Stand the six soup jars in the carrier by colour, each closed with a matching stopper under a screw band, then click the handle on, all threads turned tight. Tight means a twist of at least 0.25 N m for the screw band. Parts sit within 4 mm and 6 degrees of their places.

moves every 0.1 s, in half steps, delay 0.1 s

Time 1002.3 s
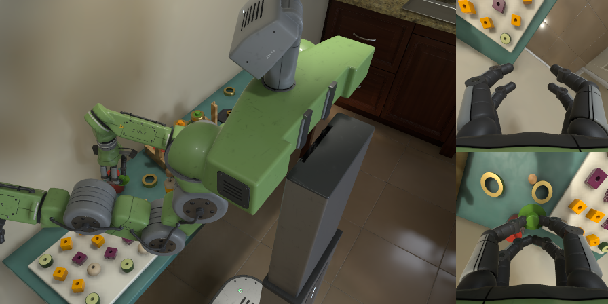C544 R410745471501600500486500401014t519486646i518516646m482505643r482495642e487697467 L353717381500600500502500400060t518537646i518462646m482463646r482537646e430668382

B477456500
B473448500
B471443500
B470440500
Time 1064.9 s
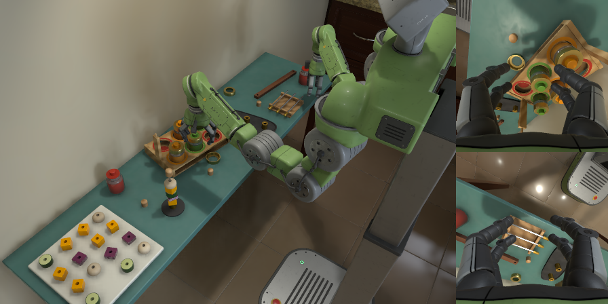C544 R597745605500600499487499401060t518462647i518538647m482538647r482462646e616700532 L479742519498599514400498504071t519543646i518456647m482456646r482543646e530698458

L601568488531392506500
L583576490529414509500
L554572494528448513500
L520562500520476512500
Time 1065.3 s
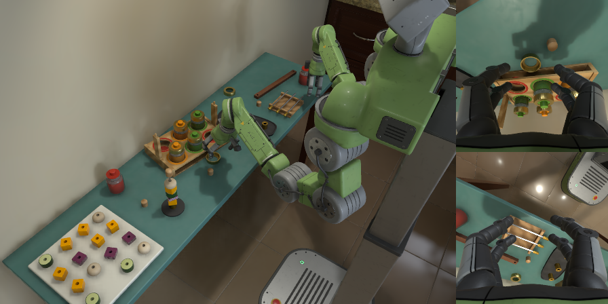C544 R597744604500600499487499401060t518462647i518538647m482538647r482462646e615700532 L497755517478593529420499440071t519543646i518456647m482456646r482543646e552713440

L499556506511492507500
L489538509
L495518505
L500502500
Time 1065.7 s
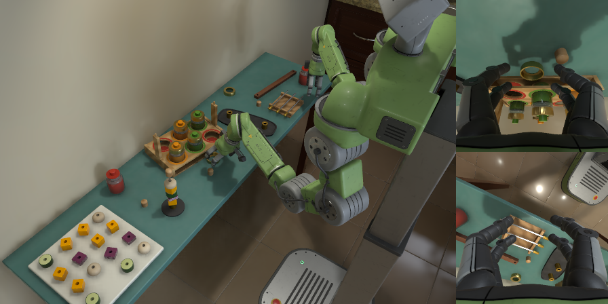C544 R597745605500600499487499401060t518462647i518538647m482538647r482462646e615700532 L496765519472590533424500435071t519543646i518456647m482456646r482543646e557718435

hold
hold
hold
Lt500513500i500488500
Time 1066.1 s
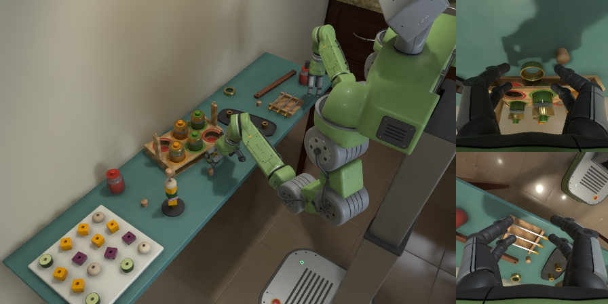C544 R597745604500600499487499401060t518462647i518538647m482538647r482462646e615700532 L497765519472590533424500436071t519543646i518456647m482456646r482543646e557719435

Lt500508502i500490501
Lt500515500i500482498
Lt500520496i500480495
Lt500523494i500480495
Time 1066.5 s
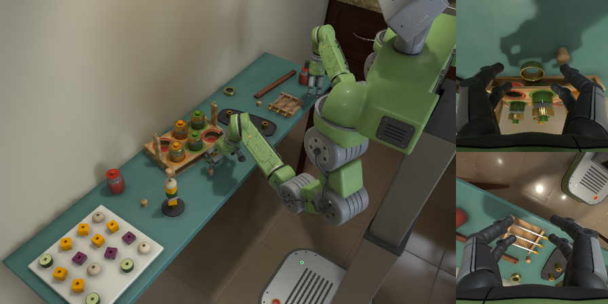C544 R597745605500600499487499401060t518462647i518538647m482538647r482462646e615700532 L497765519472590533424500436098t519556647i518443647m482456646r482543646e557719435

Lt500519494i500480493
Lt500513496i500485495
Lt500509498i500488496
Lt500507498i500492497
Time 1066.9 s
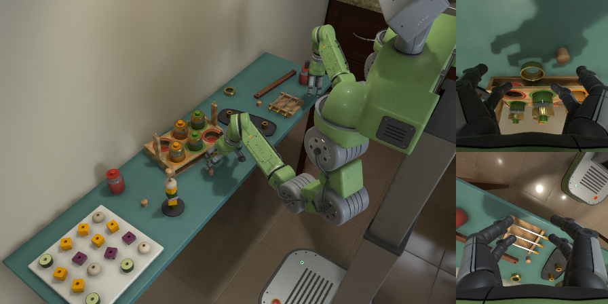C544 R597745605500600499487499401060t518462647i518538647m482538647r482462646e615700532 L497765519472590533424500436126t519580641i518420640m482456646r482543646e557719435

Lt500507497i500493497
Lt500508496i500493497
hold
L500502498t500506497i500495498
